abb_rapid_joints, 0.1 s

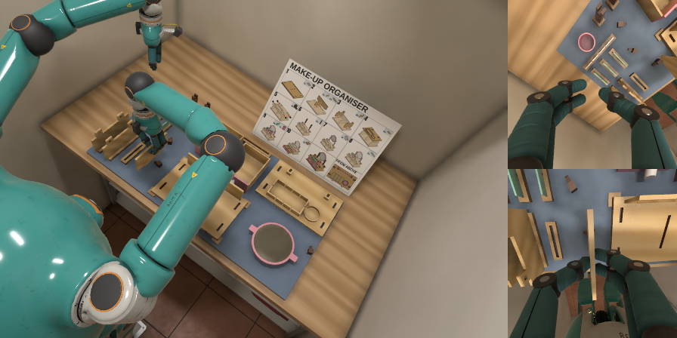R joints 132 32 -92 92 -68 80 -7, 434 49 138, -1 -6 -100, 1 -100 6, 0, tips 0 -9 144, 12 8 146, -12 8 146. L joints 120 51 -72 57 -82 105 -107, 620 201 245, 0 1 -100, -78 -63 0, 16, tips 0 17 145, 12 -16 146, -12 -16 146. Torso joints 421. Base. Camera 21 -417 1020, 52 17 -84, 55 -81 17
T_ROB_R: MoveAbsJ [131.5,32.2,-92.1,92.3,-67.8,80.1,-7.3], vmax, fine, tool0;
T_ROB_R: g_MoveTo 0.0;
T_ROB_R: Set_thumb [0.0,-8.6,144.2];
T_ROB_R: Set_index [11.5,8.1,146.1];
T_ROB_R: Set_middle [-11.5,7.9,146.1];
T_ROB_L: MoveAbsJ [119.8,50.6,-71.9,56.9,-82.3,105.2,-106.6], vmax, fine, tool0;
T_ROB_L: g_MoveTo 16.2;
T_ROB_L: Set_thumb [0.0,17.3,145.1];
T_ROB_L: Set_index [11.5,-15.7,146.4];
T_ROB_L: Set_middle [-11.5,-16.2,146.3];
Set_torso [420.9];
Set_base [0.0,0.0,0.0];

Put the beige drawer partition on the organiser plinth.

T_ROB_R: MoveAbsJ [131.2,41.6,-91.9,100.1,-68.0,81.3,-8.7], vmax, fine, tool0;
T_ROB_R: Set_thumb [0.0,18.6,126.6];
T_ROB_R: Set_index [11.5,-14.9,134.1];
T_ROB_R: Set_middle [-11.5,-13.6,134.7];
T_ROB_L: g_MoveTo 16.3;
T_ROB_L: Set_thumb [0.0,16.5,145.0];
T_ROB_L: Set_index [11.5,-15.4,146.3];
T_ROB_L: Set_middle [-11.5,-16.3,146.2];
